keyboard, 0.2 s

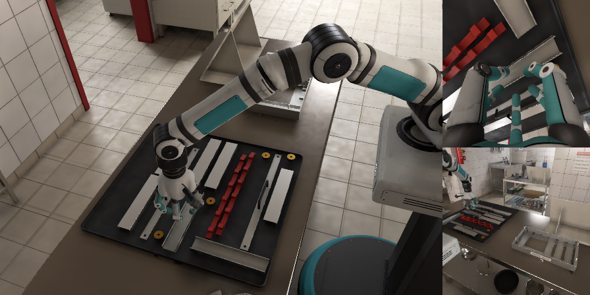R -147 869 671, 0 100 0, -94 0 34, 49, tips 0 -33 147, 31 -10 147, 19 26 147, -19 27 147, -31 -10 146. Base. Camera 933, -3 69 72, 100 4 0

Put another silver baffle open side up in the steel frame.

> f8 x1
